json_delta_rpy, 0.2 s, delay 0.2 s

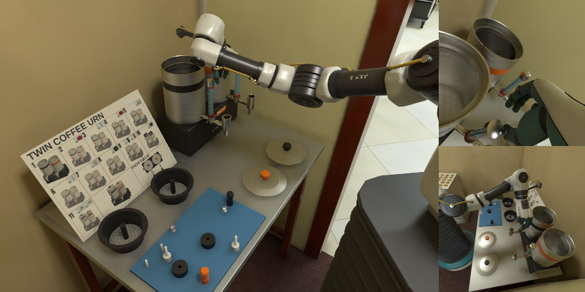R 351 -696 308, 1 0 -100, -53 -85 0, 27, tips 12 27 123, 24 70 125, 6 70 125, -10 40 66, -21 39 59. Base. Camera 475 291 833, -10 -76 -64, -99 12 1

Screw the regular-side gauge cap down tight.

{"arm": {"position": {"x": 11.1, "y": 1.3, "z": -0.2}, "grip": 0.35, "thumb": {"thumb_x": 1.3, "thumb_y": -0.5, "thumb_z": 0.5}}}
